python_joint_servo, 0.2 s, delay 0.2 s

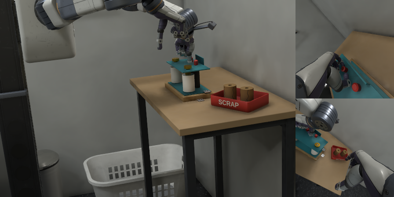R joints 114 64 -107 137 -115 75 -103, 452 -210 246, -1 -1 -100, 100 1 -1, 58, tips 14 -3 125, 15 96 126, 7 44 74, -10 40 66, -22 39 59. L joints 88 4 -105 71 69 -108 140, 590 59 111, -1 6 -100, -28 -96 -5, 12, tips 18 -28 107, 18 -64 107, 7 -45 64, -10 -42 56, -22 -41 51. Torso joints 699. Base. Camera -4 -1795 540, 21 94 -28, 97 -24 -8
right.servo_j([1.986, 1.108, -1.864, 2.382, -2.011, 1.315, -1.804])
right.gripper.move(0.058)
right.move_thumb(0.014, -0.003, 0.125)
right.move_index(0.015, 0.096, 0.126)
right.move_middle(0.007, 0.044, 0.074)
right.move_ring(-0.010, 0.040, 0.066)
right.move_little(-0.022, 0.039, 0.059)
left.servo_j([1.531, 0.069, -1.826, 1.243, 1.196, -1.879, 2.437])
left.gripper.move(0.012)
left.move_thumb(0.018, -0.028, 0.107)
left.move_index(0.018, -0.064, 0.107)
left.move_middle(0.007, -0.045, 0.064)
left.move_ring(-0.010, -0.042, 0.056)
left.move_little(-0.022, -0.041, 0.051)
torso.move(0.699)
base.move(0.000, 0.000, 0.000)

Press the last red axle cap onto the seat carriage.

right.move_thumb(0.015, -0.003, 0.124)
right.move_index(0.015, 0.097, 0.126)
right.move_middle(0.007, 0.044, 0.073)
right.move_little(-0.021, 0.040, 0.059)
left.servo_j([1.550, 0.092, -1.791, 1.264, 1.211, -1.884, 2.451])
left.gripper.move(0.016)
left.move_thumb(0.017, -0.025, 0.106)
left.move_index(0.017, -0.068, 0.107)
left.move_middle(0.007, -0.044, 0.072)
left.move_ring(-0.010, -0.040, 0.062)
left.move_little(-0.021, -0.039, 0.055)
